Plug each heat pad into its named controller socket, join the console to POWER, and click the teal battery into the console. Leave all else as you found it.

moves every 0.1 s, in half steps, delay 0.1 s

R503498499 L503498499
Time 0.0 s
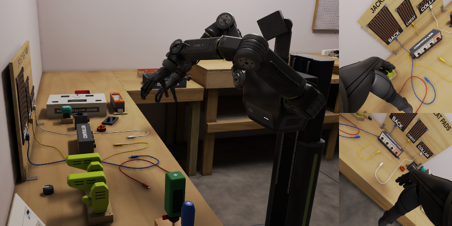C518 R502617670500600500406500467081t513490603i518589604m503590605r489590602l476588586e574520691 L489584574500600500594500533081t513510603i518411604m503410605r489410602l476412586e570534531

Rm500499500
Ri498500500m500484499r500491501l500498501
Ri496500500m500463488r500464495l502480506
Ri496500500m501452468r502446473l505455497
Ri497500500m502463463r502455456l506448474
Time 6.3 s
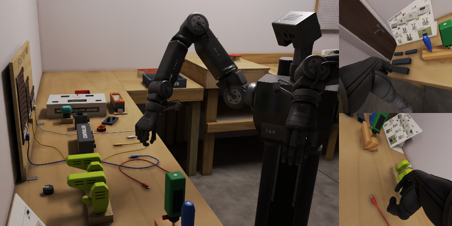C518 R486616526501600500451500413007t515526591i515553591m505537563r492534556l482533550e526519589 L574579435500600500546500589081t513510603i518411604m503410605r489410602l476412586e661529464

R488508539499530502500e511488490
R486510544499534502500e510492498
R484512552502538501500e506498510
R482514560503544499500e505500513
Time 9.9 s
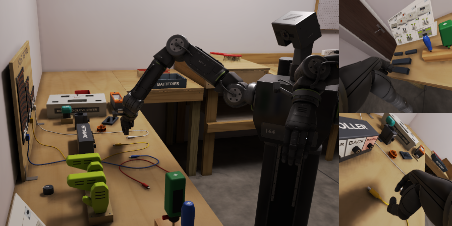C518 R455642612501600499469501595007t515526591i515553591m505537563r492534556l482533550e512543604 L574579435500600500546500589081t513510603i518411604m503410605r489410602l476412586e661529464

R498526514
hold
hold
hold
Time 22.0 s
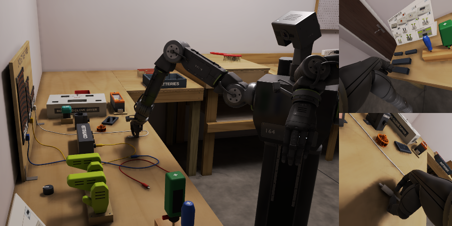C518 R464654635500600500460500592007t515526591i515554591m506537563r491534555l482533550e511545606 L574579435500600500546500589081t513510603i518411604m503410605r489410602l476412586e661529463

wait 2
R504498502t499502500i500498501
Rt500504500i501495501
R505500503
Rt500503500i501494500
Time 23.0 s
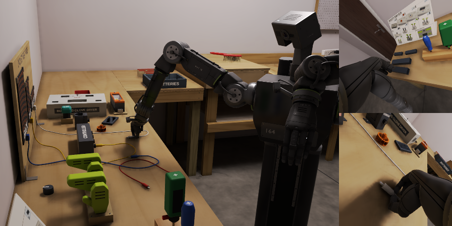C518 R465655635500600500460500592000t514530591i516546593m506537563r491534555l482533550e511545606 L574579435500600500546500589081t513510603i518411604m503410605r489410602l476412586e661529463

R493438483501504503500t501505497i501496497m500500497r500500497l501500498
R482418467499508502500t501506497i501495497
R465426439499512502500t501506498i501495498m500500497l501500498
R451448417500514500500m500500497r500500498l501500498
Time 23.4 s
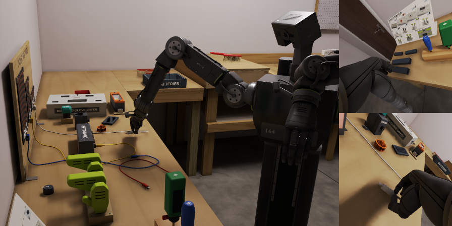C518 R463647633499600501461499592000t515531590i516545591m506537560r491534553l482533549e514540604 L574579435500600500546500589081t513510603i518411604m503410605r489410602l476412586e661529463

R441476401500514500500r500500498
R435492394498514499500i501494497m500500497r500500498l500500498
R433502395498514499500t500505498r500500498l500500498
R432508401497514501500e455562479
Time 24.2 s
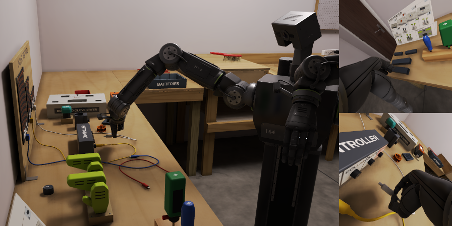C518 R442643604500600501476499597000t514531590i516544592m506537555r492534549l482533544e504551598 L574579435500600500546500589081t513510603i518411604m503410605r489410602l476412586e661529464

R477510493
hold
hold
Rr500501499l500501499
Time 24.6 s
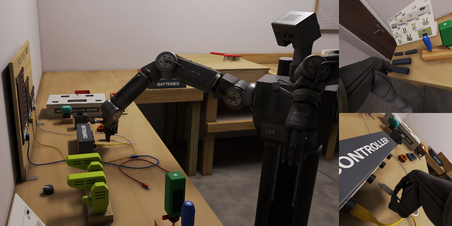C518 R437646601500600500478500598000t515531590i516544592m506538553r492534548l482534544e502559598 L574579435500600500546500589081t513510603i518411604m503410605r489410602l476412586e661529464

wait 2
R498500499
R494502495
R492502494
R491500496
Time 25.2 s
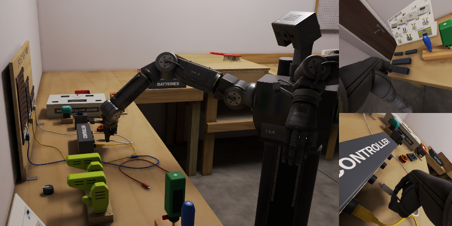C518 R436646601499600500478500598000t515531590i516544592m506538553r492535547l482535543e501559598 L574579435500600500546500589081t513510603i518411604m503410605r489410602l476412586e661529464

R491498496
R492498498
R490498498
R492498498
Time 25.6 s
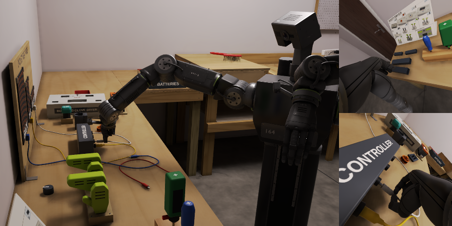C518 R434647600499600500478500598000t515531590i516545592m506538553r492535547l482535543e501562598 L574579435500600500546500589081t513510603i518411604m503410605r489410602l476412586e661529464

hold
R496496498
hold
hold
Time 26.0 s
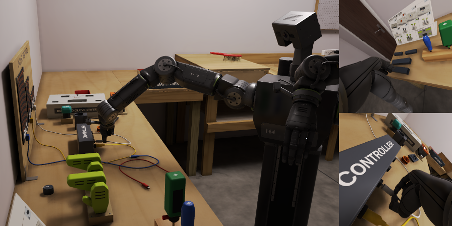C518 R433647600499600500478500598000t513531590i516545592m506538553r492535547l482535543e500563598 L574579435500600500546500589081t513510603i518411604m503410605r489410602l476412586e661529464

hold
R493498497t504509495i502490494l500500501
R485498495t504514492i503487491
R477498492i503486490r499501500
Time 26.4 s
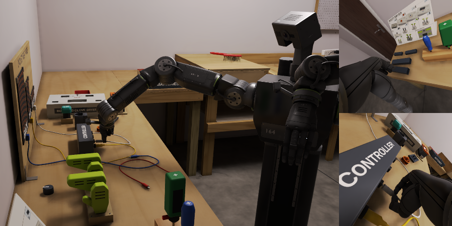C518 R432647600500600500478500598000t513531590i516545592m506538553r492535547l481535543e500565598 L575579435500600500546500589081t513510603i518411604m503410605r489410602l476412586e661529464

R475498492t505515491e494526493
R479498492l500500499
R485498495t505514492r500500499
R495500497
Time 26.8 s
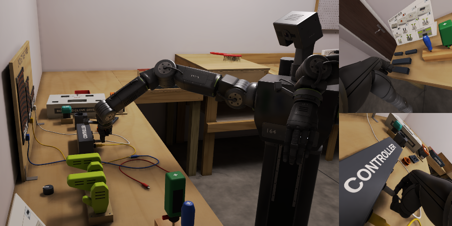C518 R431646599500600500479499598000t511532590i516545593m506538553r491536547l481535543e499567597 L575579436500600500546500589081t513510603i518411604m503410605r489410602l476412586e661529463

R504500500
R510500502
R512500503
R512500503
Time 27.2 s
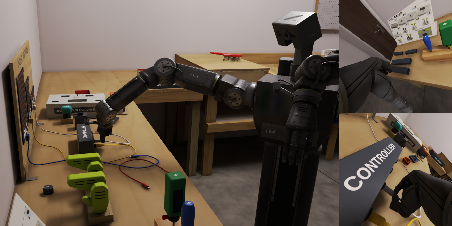C518 R432647599499600500478500598000t513532590i516545592m506538553r491536547l481535542e500564597 L574579435500600500546500589081t513510603i518411604m503410605r489410602l476412586e661529464

hold
R508498502
hold
hold
R504496502t501507496i502492495
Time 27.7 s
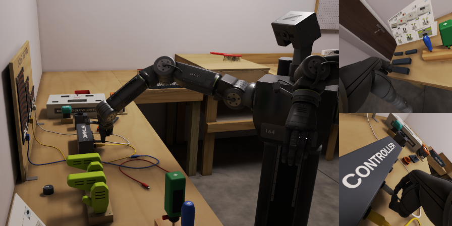C518 R432647599499600500478500598000t514532590i516545592m506538553r491536547l481535542e500563597 L574579435500600500546500589081t513510603i518411604m503410605r489410602l476412586e661529464

R501494503t499500500i500499500
Rt500499500i500501500
R504490502t500498500i500502500
R507476499t500498500i500503500e503478493
R515458496500498500500t500497500i500503500
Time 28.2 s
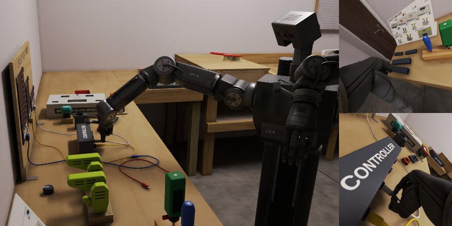C518 R432646600499600500478500598000t514530591i516546593m506538553r491536547l481535542e500563597 L574579435500600500546500589081t513510603i518411604m503410605r489410602l476412586e661529464

R538442485500496500500t500495500i499507500m500499504r500498502l500500501
R566438474500492500500t500497500i499506499m500500505r500498505l501499504
R591452463500492500500i499504499m500500505r500499504l501499503
R608470458501490498500m500500505r500501504l501499505
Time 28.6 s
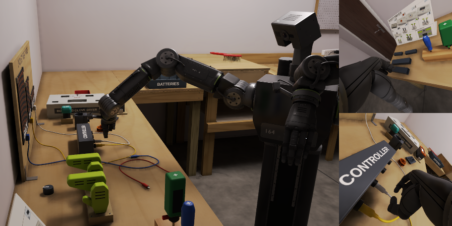C518 R436639597499600500476500597005t514526591i515552592m506537556r491534549l481534544e503553596 L574579435500600500546500589081t513510603i518411604m503410605r489410602l476412586e661529464

R615488455499490497500t501500500m499499504r500500504
R617496454499490497500m499499504l500499503e532440489
R616502451499490497500m500500502r500499503l500499502
R614508452499490497500m500500501l500500501
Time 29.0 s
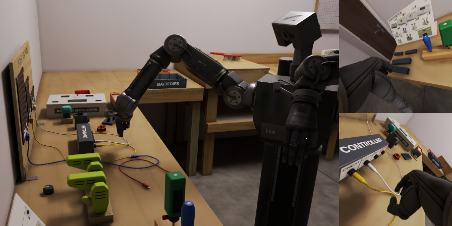C518 R456635589499600500470499595006t515526591i515553592m505536562r491534554l482533549e511537595 L574579435500600500546500589081t513510603i518411604m503410605r489410602l476412586e661529464

R599524459499490497500l501500501
R577540468499492497500
R551552480499494497500
R528554489
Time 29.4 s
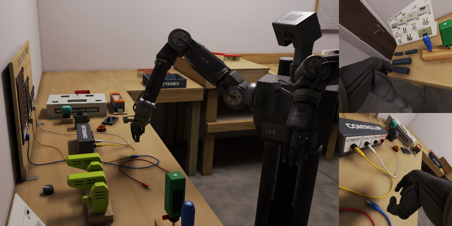C518 R472640582500600500465500594006t515526591i515553592m505536562r491534555l482533550e511536593 L575579435500600500546500589081t513510603i518411604m503410605r489410602l476412586e661529464

R513538495
hold
hold
hold
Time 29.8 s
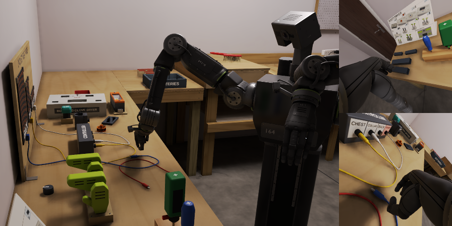C518 R474646581501600500464500593006t515526591i515553592m505536562r491534555l482533550e508540593 L574579435500600500546500589081t513510603i518411604m503410605r489410602l476412586e661529464

hold
hold
R500514500
R499530497
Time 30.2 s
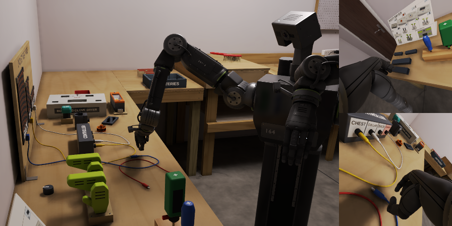C518 R474646581501600500464500593006t515526591i515553592m505536562r491534555l482533550e508540593 L574579435500600500546500589081t513510603i518411604m503410605r489410602l476412586e661529464

R497542496
R499540497
R500532500501500503500
R502522501
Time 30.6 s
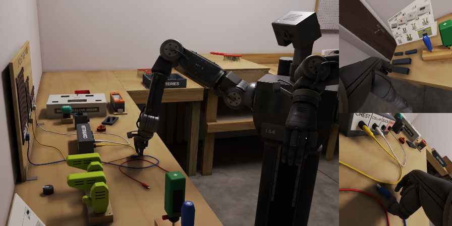C518 R473652581501600500464500593006t515526591i515553592m505536562r491534555l482533550e505545593 L574579435500600500546500589081t513510603i518411604m503410605r489410602l476412586e661529464

R504512500
hold
hold
hold
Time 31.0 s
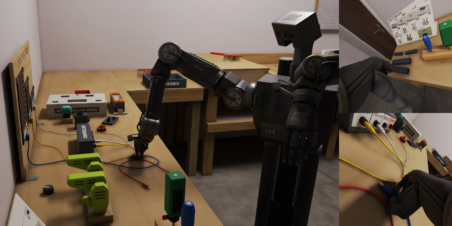C518 R473655581500600500464499593006t515526591i515553592m505536562r491534555l482533550e504548593 L574579435500600500546500589081t513510603i518411604m503410605r489410602l476412586e661529464

Rt500502500i501497500
R504500502t500504500i501495500
hold
Rt500503500i500495500
Rt500502500i500495500
R504494502t499503500i500495500
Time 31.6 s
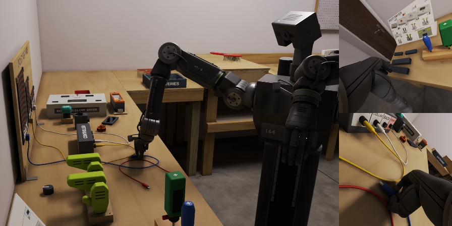C518 R474655581500600500464500593000t515530591i515548592m505536562r491534555l482533550e504548593 L574579435500600500546500589081t513510603i518411604m503410605r489410602l476412586e661529464

R502482501t500499500i500499500
R500466504t500501498i500498498e513468491
R489440515500502500500t501504496i501496496m500500498r500500498l500500498
R474420532500504500500t501506497i501495497m500500497
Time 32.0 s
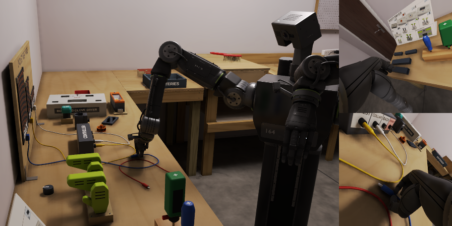C518 R473652581500600500464500593000t515530590i516546592m505536562r492534555l482533550e506544593 L574579435500600500546500589081t513510603i518411604m503410605r489410602l476412586e661529464

R454426555498508499500i501495498r500500497
R435448576498510499500m500500497l501500498
R425474588500510500500i501495498m500500497r500500498
R418490594500508500500t501506498r500500498l501500498
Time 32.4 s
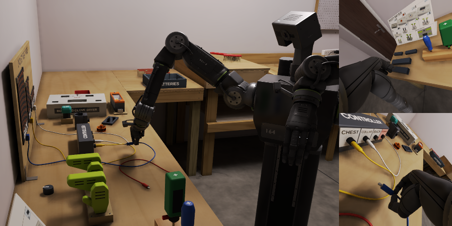C518 R467642588500600499467501594000t515531590i516545591m505536559r492534553l482533548e510537594 L575579435500600500546500589081t513510603i518411604m503410605r489410602l476412586e661529464

R417496596502508501500m500500497r500500498l500500498
R417498596502508501500
R416502593502510501500i501495497m500500498r500500498l500500498
R413510585501510503500
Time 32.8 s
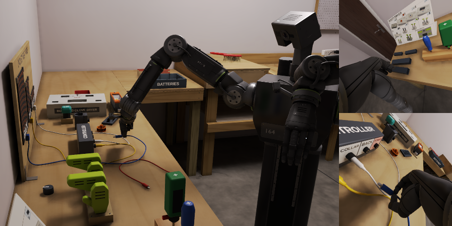C518 R453641604501600499472501596000t515531590i516545592m505536555r492533551l482533545e509542598 L574579435500600500546500589081t513510603i518411604m503410605r489410602l476412586e661529464

R419522559499508502500i501494497m500501498r500501498l500501499
R428534530501506503500
R446532507502504501500
R461524495
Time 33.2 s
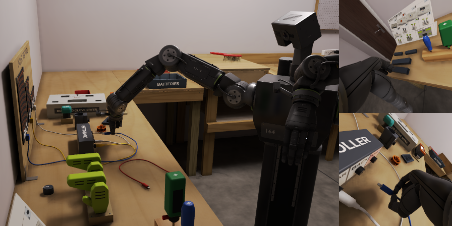C518 R438644615501600499477501597000t515531590i517544592m505537553r492534549l482534544e503557601 L574579435500600500546500589081t513510603i518411604m503410605r489410602l476412586e661529464

R478512494r500501499l500501499
hold
hold
hold
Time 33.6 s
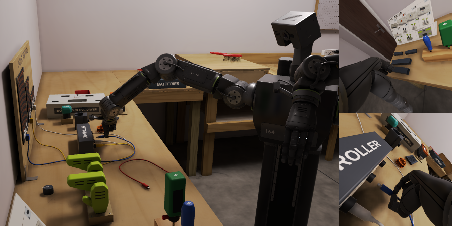C518 R433647614501600500478500597000t515531590i517544592m505537553r492535548l482535543e502561601 L574579435500600500546500589081t513510603i518411604m503410605r489410602l476412586e661529464

hold
R495496497r500501499
R488492497
R486492496
R488494497
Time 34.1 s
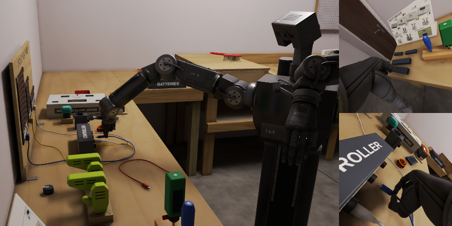C518 R432646614501600500478500597000t515531590i517544592m505537553r492536547l482535543e502562601 L574579435500600500546500589081t513510603i518411604m503410605r489410602l476412586e661529464

R492498498
R492498498
R492498498
R490498498
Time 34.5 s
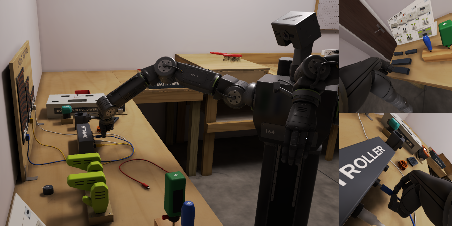C518 R430646613501600500478500597000t515531590i517544592m505537553r492536547l482535543e501565600 L574579435500600500546500589081t513510603i518411604m503410605r489410602l476412586e661529464

hold
hold
hold
hold
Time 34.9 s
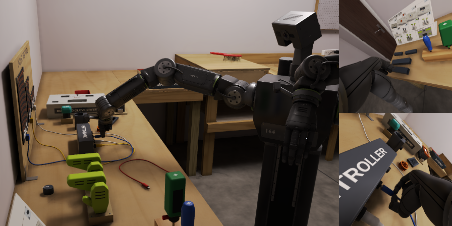C518 R429646613501600500478500598000t514531591i516545592m505537553r492536547l482535543e501566600 L574579435500600500546500589081t513510603i518411604m503410605r489410602l476412586e661529464

R493498497t502510495i501490494
R486498493t503514492i502487491
R477498492i502486490
R477496493t504514492
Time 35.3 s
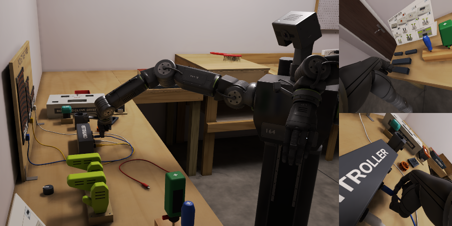C518 R428646612501600500478500597000t512532590i516545592m505537553r492536547l482535543e500569600 L575579435500600500546500589081t513510603i518411604m503410605r489410602l476412586e661529464

R482498496499500502500
hold
R495498497
R504498500
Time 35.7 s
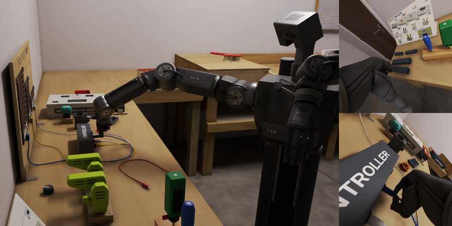C518 R427646612501600500478500598000t511532590i516545593m505537553r492536547l482535543e500571600 L575579436500600500546500589081t513510603i518411604m503410605r489410602l476412586e661529463

R510498502
R512498503
R512498503
hold
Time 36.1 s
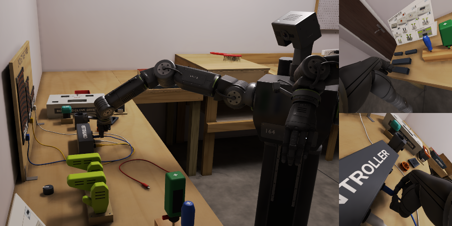C518 R428646612500600500478500597000t513532590i516544592m505537553r492536547l482535543e500567600 L574579435500600500546500589081t513510603i518411604m503410605r489410602l476412586e661529464

hold
hold
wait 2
R504496502t502513492i502488491r499500500
R502494501t501506496i501496495m500499504r500499501l501499502
